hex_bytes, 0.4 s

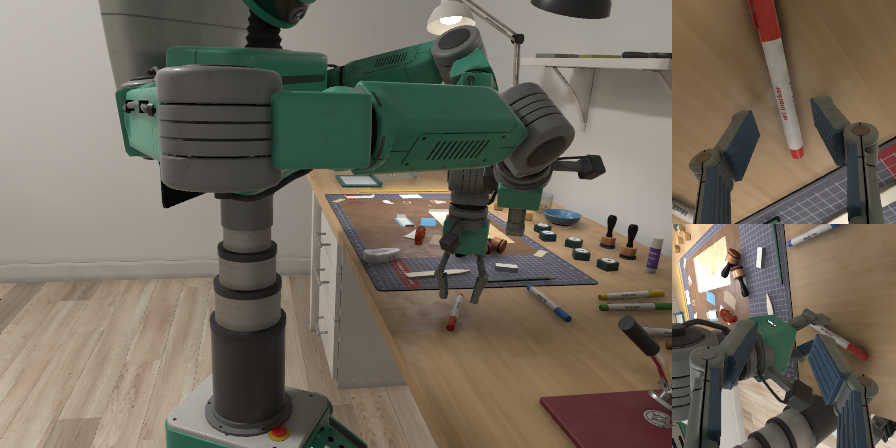R 268 203 755, 26 64 72, -21 77 -61, 40. L 228 382 871, 0 100 1, -95 0 32, 40. Base. Camera 416, 1 29 96, 100 -3 0

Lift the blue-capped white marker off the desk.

800800800800800800A7D5A55216A57FC82357EA70800800800
